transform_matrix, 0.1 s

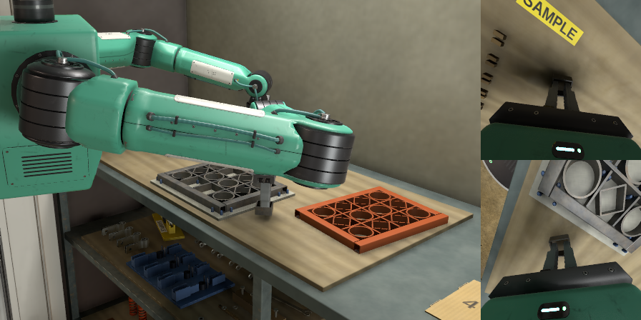R 510 -35 905, -1 0 -100, 48 88 0, 12. L 650 367 892, 0 0 -100, 68 -74 0, 13. Base. Camera 50 -1122 1422, 33 89 -33, 94 -34 1
right matrix: -0.878 0.479 -0.006 0.510 0.479 0.878 0.003 -0.035 0.007 0.000 -1.000 0.905; gripper: 0.012
left matrix: 0.738 0.675 0.001 0.650 0.675 -0.738 0.004 0.367 0.003 -0.003 -1.000 0.892; gripper: 0.013
base: 0.000 0.000 0.000

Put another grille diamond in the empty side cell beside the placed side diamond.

right matrix: -0.878 0.479 -0.007 0.509 0.479 0.878 0.002 -0.036 0.007 -0.002 -1.000 0.923; gripper: 0.015
left matrix: 0.737 0.676 0.003 0.651 0.676 -0.737 0.005 0.367 0.005 -0.002 -1.000 0.908; gripper: 0.016
